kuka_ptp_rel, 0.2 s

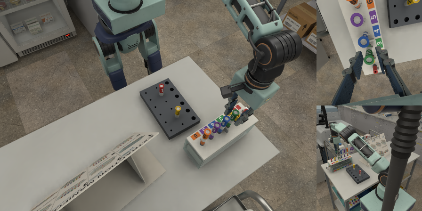R joints -16 60 -35 48 31 79 78, 694 25 189, -1 0 -100, -100 -2 1, 34. Torso joints 439. Base. Camera 839 -354 792, -43 28 -86, 54 84 0

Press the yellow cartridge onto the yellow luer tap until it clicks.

PTP_REL {A1 0.24, A2 -0.66, A3 -0.10, A4 -1.10, A5 -0.31, A6 1.56, A7 0.32}
GRIP(34.4)
